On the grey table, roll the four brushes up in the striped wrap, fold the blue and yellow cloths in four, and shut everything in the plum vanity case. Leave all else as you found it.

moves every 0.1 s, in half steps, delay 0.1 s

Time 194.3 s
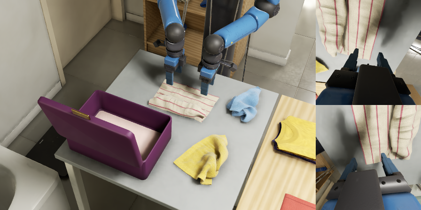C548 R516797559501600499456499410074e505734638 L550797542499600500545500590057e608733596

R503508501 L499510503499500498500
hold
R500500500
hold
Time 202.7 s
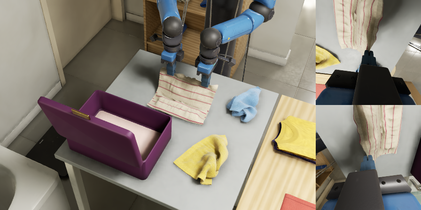C548 R512783551500600500456500410002e506734630 L546783534500600500545500590002e602734590

hold
hold
R498498497 L499498498
R496494493 L497496495
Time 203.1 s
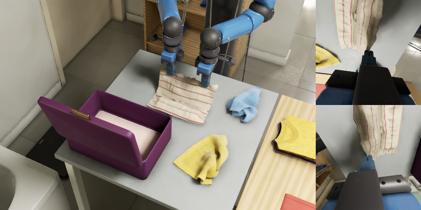C548 R512783551500600500456500410002e506734630 L546783534500600500545500590002e602734590

R493492488 L493492488
R491488484 L490488483
R488486479 L489486476
R488486475 L488486475
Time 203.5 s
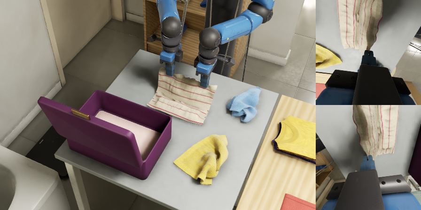C548 R511782548500600500456500410002e506733627 L544782531500600500545500589002e600734588

R486488471 L487488473
R486492471 L486492471
R486494471 L484494472
R486496471 L484496472
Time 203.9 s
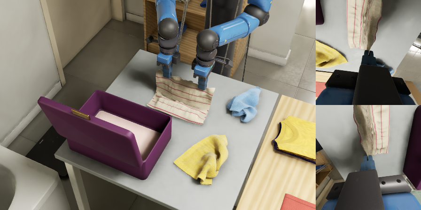C548 R508779542500600500456500410002e506732621 L541779525500600500545500590002e595734583

R484500472 L486500471
R485502469 L485502469
R485502469 L485502469498500501500
R486502471 L485502469
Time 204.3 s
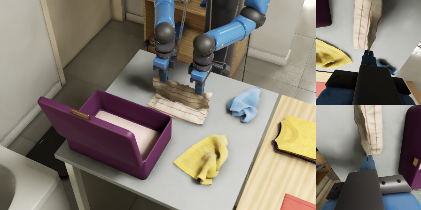C548 R504779534500600500456500410002e505730613 L538779518500600500545500590002e589733576

R485506474 L486506471
R486508471498500501500 L487508473
R486510471 L485510474498500501500
R485512474498500501500 L485514474
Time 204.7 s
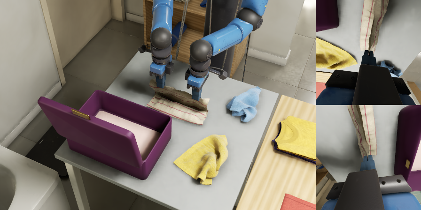C548 R501781529500600500456500410002e504729609 L535780512500600500545500589002e587732573

R486516476497500502500 L488516475497500502500
R489518476 L488518475
R489520476497500502500 L489520476497500502500
R489522476497500502500 L490520478497500502500
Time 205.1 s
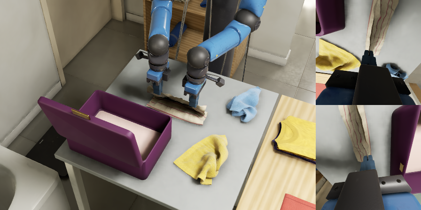C548 R498784523499600498456498410002e503727604 L532784506499600498545502589002e584731569

R488524479497500502500 L488522479497500502500
R489522481497500502500 L488522479497500502500
R490524483495500503500 L492526482495500503500
R491526484495500503500 L493528483495500503500
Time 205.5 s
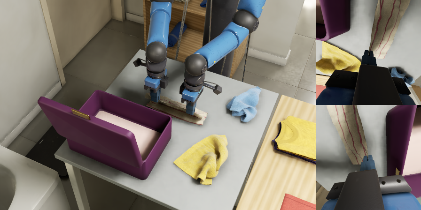C548 R496790518498600495456495410002e502725600 L529790501497600495545505589002e581730565

R494528485495500503500 L492528486495500503500
R495528487495500503500 L493528488492500502500
R495528491495500503500 L495526491
R496524493495500503500 L496522493497500502500
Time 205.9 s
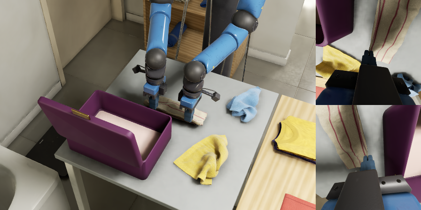C548 R494796515496600492456491411002e502724598 L528796498496600491544509589002e581730565

R497516495 L496516493497500502500
R498508497497500499500 L498510497497500502500
hold
R500500500 L501500502
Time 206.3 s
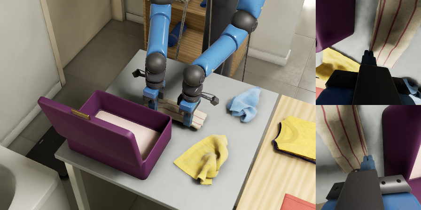C548 R494800514495599489456488411002e502724597 L527800497495599489544512589002e580729564

hold
hold
R500502500498500501500 L500502500
R500506500 L500506500498500501500
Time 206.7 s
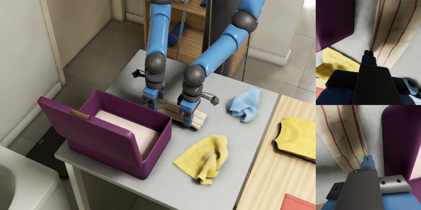C548 R494800514495599489456488411002e502724598 L527800497495599489544513589002e581729565

R501512502497500502500 L500512500497500502500
R501514502495500503500 L501516502497500502500
R501516502 L501516502495500503500
R501514502497500502500 L501514502
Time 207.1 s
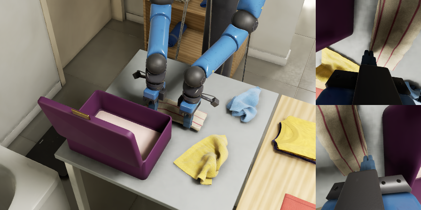C548 R494803514493599486456485411002e502724599 L527803497493599487544515588002e581730566

R500510500497500502500 L500510500497500502500
R500506500
R500502500 L500502500
hold
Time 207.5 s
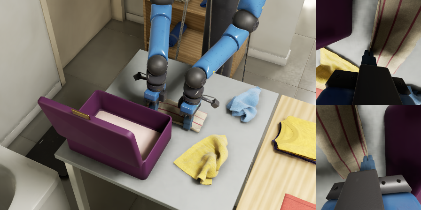C548 R494805514492599485456483412002e503724599 L527805497492598484544517588002e582730566

hold
hold
hold
R500500500500500500522 L501500502500500500522
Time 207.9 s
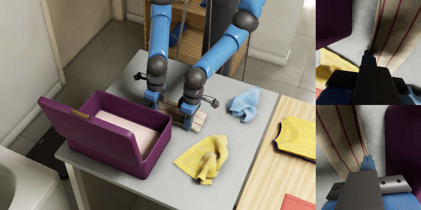C548 R494805514492599485456483412002e503724599 L527805497492598484544517588002e582730566

hold
hold
R500498500 L500498500
hold
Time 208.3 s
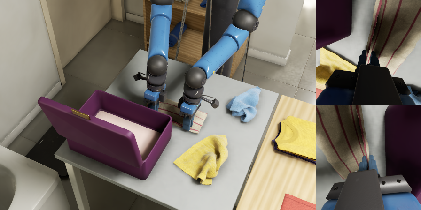C548 R494805514492599485456483412016e503724599 L527805497492598484544517588021e582730566

hold
hold
hold
R500498500498500501500 L499500498
R498498497497500502500 L498498497498500501500
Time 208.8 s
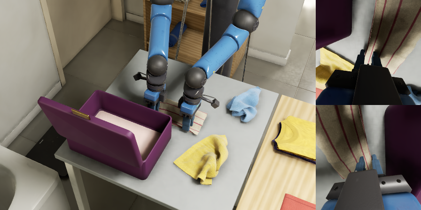C548 R494805514492599485456483412024e503724599 L527805497492598484544517588024e582730566

R496494493495500503500 L496494493495500503500
R495490487493500504500 L493490488491500505500
R494490485491500505500 L492488486491500505500
R494490485491500505500 L494488485490500503500
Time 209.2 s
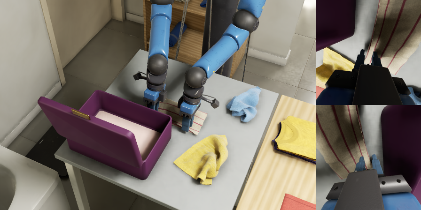C548 R493804512490598481457479412024e503725600 L526804495490598481544521587024e582730567

R494492490493500504500 L496492489492500502500
R496494493494500501500 L496496493495500503500
R498498497 L498496497
L499498498
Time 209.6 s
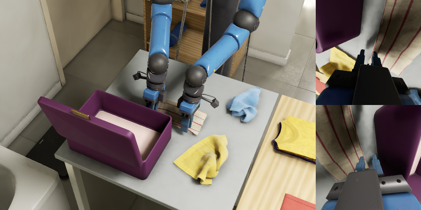C548 R492802509488596475457473414024e503725601 L525802493488596476543527586024e583731567

hold
hold
hold
R502488503 L504486503
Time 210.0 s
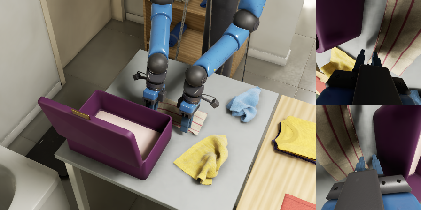C548 R492802509488596475457473414024e503725601 L525802493488596475543528586024e583731567

R505474509502500499500 L509470504
R511460512504500500500 L522450506499496503500
R516454516506500499500 L533436509500490504500
R523462517507500496500 L542430506500482509500
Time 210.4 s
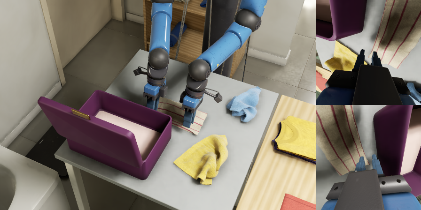C548 R493795511488597477457474413024e503726603 L528794493487596475541528587024e585732570

R525478516507500496500 L547434501499474514500
R525488511507500496500 L547442499499472514500
R525492511507500496500 L544448496499470514500
R524496510507500496500 L541450495499470514500
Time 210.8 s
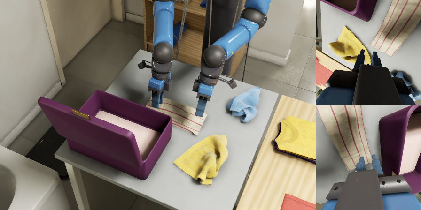C548 R499791514491598482457480412024e504727604 L538780494482594471520532592024e592733576

R524498510507500496500 L540452498499470514500
R524498510505500497500 L540452498499472514500
R524498510505500497500 L542452497499472514500
R524500510505500497500 L541454495498470517500
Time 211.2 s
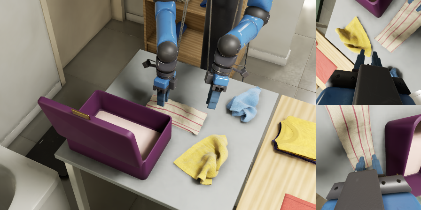C548 R504790517494599487456485411024e506727604 L547769493479592466496534594024e596734581

R521500509505500497500 L537456496500472516500
R518500508506500499500 L537458496500472516500
R519500505505500497500 L536458494500472516500
R519502505505500497500 L536458494501472518500
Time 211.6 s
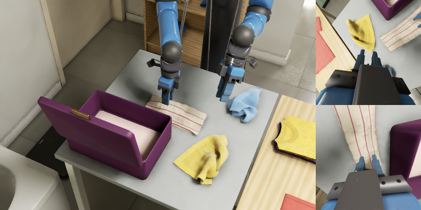C548 R509790518495599491456490411024e507726603 L556759492475588460470532590024e598734585

R517502506505500497500 L533460493501472518500
R516502505503500498500 L531460494501472518500
R514504504503500498500 L531462494501474518500
R514504504503500498500 L530464492501474518500
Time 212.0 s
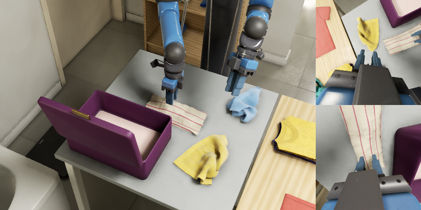C548 R512791519497600494456494411024e508726602 L563750491472585455448526581024e599734587

R513504502503500498500 L527464492502474520500
R513504502503500498500 L527464492502474520500
R513504502 L527464492502472520500
R514506504503500498500 L527466492504472519500
